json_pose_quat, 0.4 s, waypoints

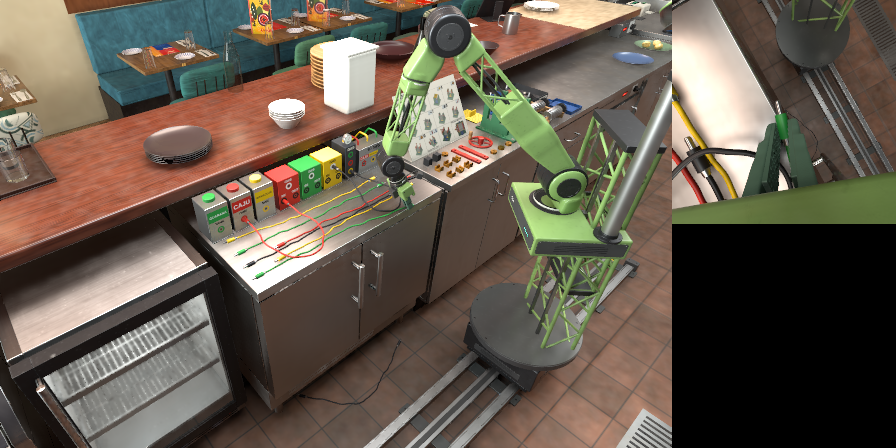R 588 -10 872, -37 -14 -92, -49 87 7, 12. Base. Camera 756 1445 1913, 6 -79 -61, -100 -7 -1
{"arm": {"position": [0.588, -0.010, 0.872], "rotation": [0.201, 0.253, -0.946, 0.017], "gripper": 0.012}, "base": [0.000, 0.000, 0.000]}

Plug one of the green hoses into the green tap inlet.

{"arm": {"position": [0.588, -0.011, 0.886], "rotation": [0.202, 0.258, -0.944, 0.021], "gripper": 0.000}}
